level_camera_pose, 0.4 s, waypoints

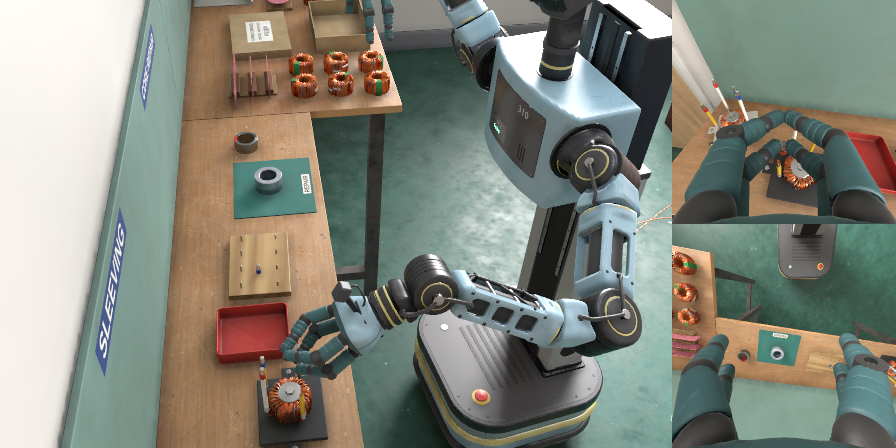R 59 625 1276, 0 100 0, 29 0 -96, 112, tips 19 -66 131, 19 66 131, -19 66 131, -19 -66 131. L -63 829 629, -87 42 -25, -27 0 96, 0, tips 19 6 131, 19 -7 131, -19 -10 131, -19 9 131. Base. Camera 1817, 0 67 74, 100 1 0
R515656569500600500529500404112t500500500i500500500m500500500r500500500 L484707407413542475473500596000t500500500i500500500m500500500r500500500 B500500500

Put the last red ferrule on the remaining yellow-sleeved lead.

L485710405413542475472500596000t500499499i500504498m500506498r500495498
